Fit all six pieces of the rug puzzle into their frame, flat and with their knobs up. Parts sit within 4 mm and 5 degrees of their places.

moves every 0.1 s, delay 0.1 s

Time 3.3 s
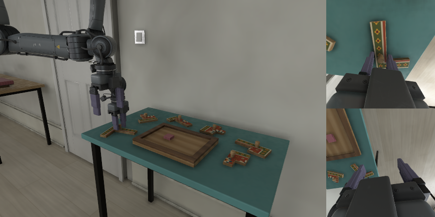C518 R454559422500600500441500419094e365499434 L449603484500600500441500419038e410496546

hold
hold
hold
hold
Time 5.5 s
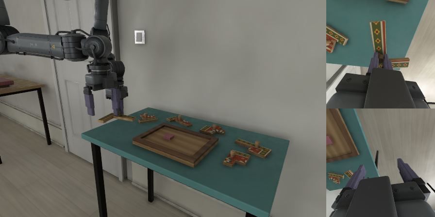C518 R449558421500600500435500424094e362499439 L449584482500600500435500424016e413494557

B491516445
R500500500 B490518438
B489520432
B489522427
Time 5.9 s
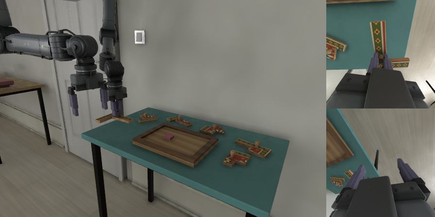C518 R437558419500600500423500437094e355499451 L448584479500600500423500437016e425494559

B489523425
B488524422
B488524420
B488524420
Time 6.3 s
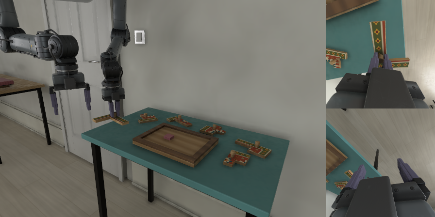C518 R421558420500600500410500457094e349499470 L446584476500600500410500457016e442494559

B488524421
B488523423
L500500500500500501500 B488522426
B489521430
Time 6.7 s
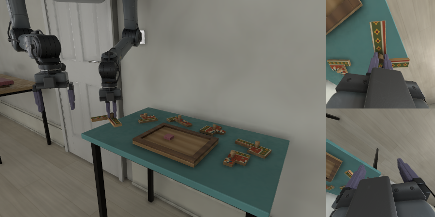C518 R406558425500600500402500479094e347499491 L443584474500600500402500480016e459494555

B490519435
B491518441
B492516448
B493513455
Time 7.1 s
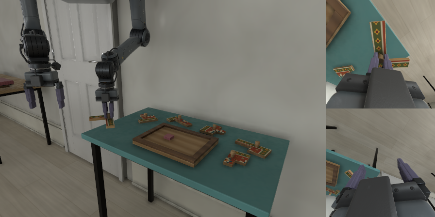C518 R394558431500600500400500499094e350499509 L440584472500600500400500499016e471494549

B494510464
B495508473
B497505481
B498503490
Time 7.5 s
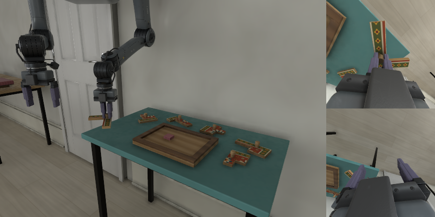C518 R388558436500600500400500509094e353499518 L438584472500600500400500509016e478494544

hold
hold
hold
hold
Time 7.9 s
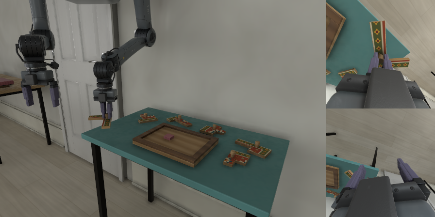C518 R388558436500600500401500510094e353499520 L438584471500600500401499510016e479494543

hold
L502500500
L510500497500502500500
L521500494500505500500
L539501489500509500500
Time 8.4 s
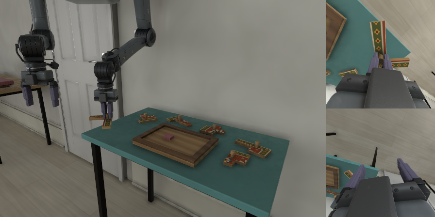C518 R388558436500600500401500510094e353499520 L440584471500600500401500511016e480494543

L554501485500512500500
L562501483500513500500
L563502482500513500500
L564502482499514500500
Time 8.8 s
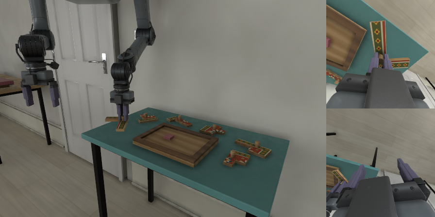C518 R388558436500600500401500510094e353499520 L462585465499600501404499528016e479493546

L565501482499514499500
L566501482500514499500
L565501481500514500500
L564501481500514500500
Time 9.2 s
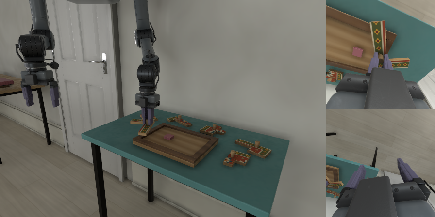C518 R388558436500600500401500510094e353499520 L490586457500600500412500548016e479496538

L565501482500514499500
L565501482500514499500
L564502482500514500500
L562505483500513500500
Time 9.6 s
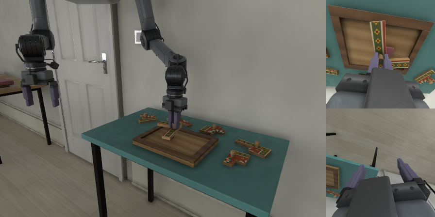C518 R388558436500600500401500510094e353499520 L518586448500600500425500566016e490497523

L557509484500512500500
L539514489500508499500
L519516495500504499500
L504512500
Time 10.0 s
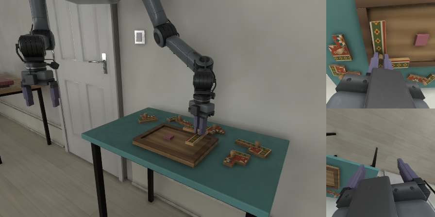C518 R388558436500600500401500510094e353499520 L542590441500600500437500578016e507492507

L500504501
hold
hold
L500502500
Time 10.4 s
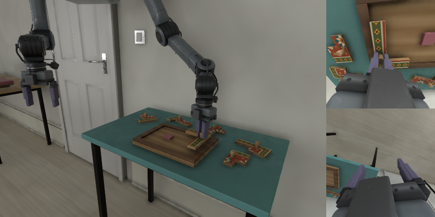C518 R388558436500600500401500510094e353499520 L543593441500600500438500578016e508491505

L501503500
L501504500
L500504500
L500505500
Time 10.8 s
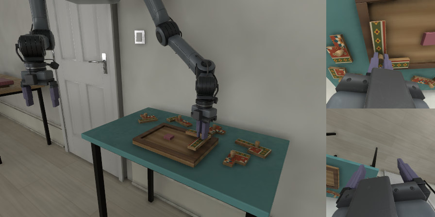C518 R388558436500600500401500510094e353499520 L544595441500600500438500578016e508491504

L500505500
L501505500
L502505500
L502504500
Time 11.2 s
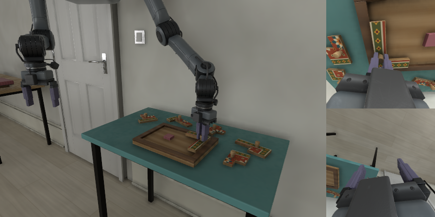C518 R388558436500600500401500510094e353499520 L544597441500600500438500578016e509490503

L501502500
L500501500
hold
hold
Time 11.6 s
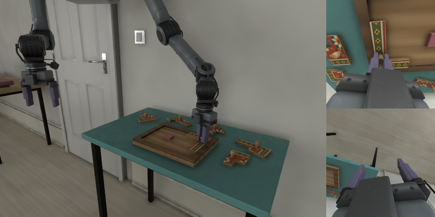C518 R388558436500600500401500510094e353499520 L544598441500600500438500578016e509490502

L500500500500500500511
hold
hold
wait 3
L500496500
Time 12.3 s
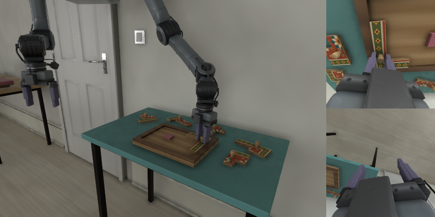C518 R388558436500600500401500510094e353499520 L544598441500600500438500578027e509490502

L500488500
L504481508500496500511e494505518
L511476521500488501500e490507527
L519479536500480501500
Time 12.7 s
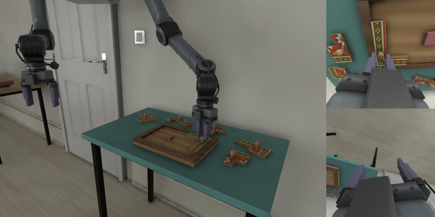C518 R388558436500600500401500510094e353499520 L545593442500600500436500577027e508491506

L526489547500474500500
L528497552500470500500
L528501554501469500500
L527505551501471500500
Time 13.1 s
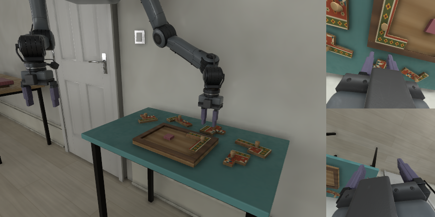C518 R388558436500600500401500510094e354499520 L555587461500600499413500549038e504493518

L526511547500473500500
L520515536500479500500
L511516521500488499500
L505512508500495499500
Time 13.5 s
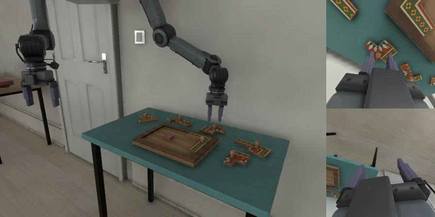C518 R388558436500600500401500510094e354499520 L566592481499600500401499511038e505492523

hold
L501501500
hold
L499500500
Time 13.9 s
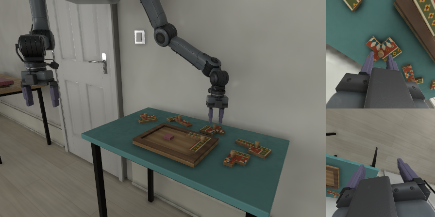C518 R388558436500600500401500510094e353499520 L568595483500600500400500506038e506492523

L499502500
L500506500
L500510500
L500513500
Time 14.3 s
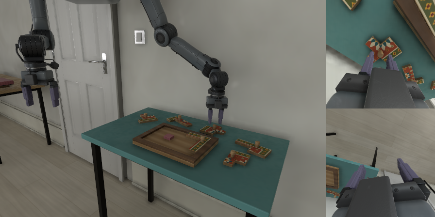C518 R388558436500600500401500510094e353499520 L567596483500600500400500506038e507492523

L500514500
L501512499
L500508499
L500503500
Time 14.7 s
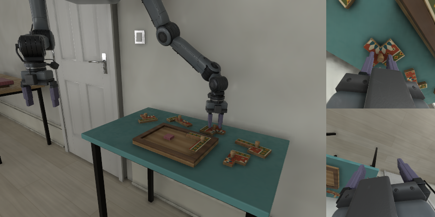C518 R388558436500600500401500510094e353499520 L567602483500600500400500506038e510491519

hold
L500500500500500500462
hold
hold
hold
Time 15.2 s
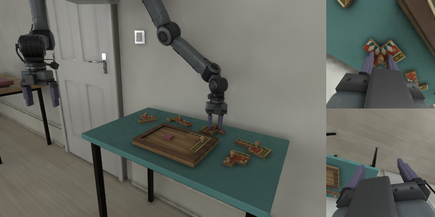C518 R388558436500600500401500510094e353499520 L567603483500600500400500506038e510490518

hold
hold
hold
hold
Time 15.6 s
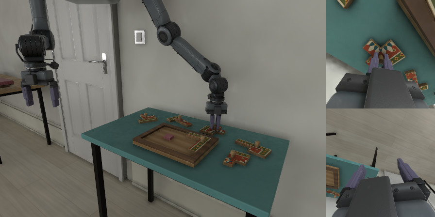C518 R388558436500600500401500510094e353499520 L567603483500600500400500506017e510490518

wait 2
L500491500
L499480500
L496468498500504501500e482506516
L491459495500509501500e478507515
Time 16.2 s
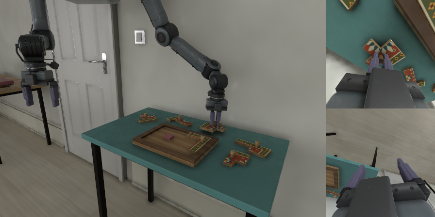C518 R388558436500600500401500510094e353499520 L567597483500600500400500507017e508491522

L481466489501519500500
L472480484501528500500
L466492480500532501500
L465498480500533501500
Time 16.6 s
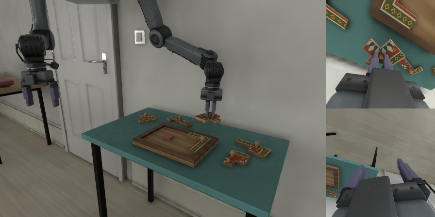C518 R388558436500600500401500510094e353499520 L558584477500600501408500539017e500494528

L465500480500534501500
L466500480500533500500
L467500480499533500500e502498504
L466500480499533501500e503498502
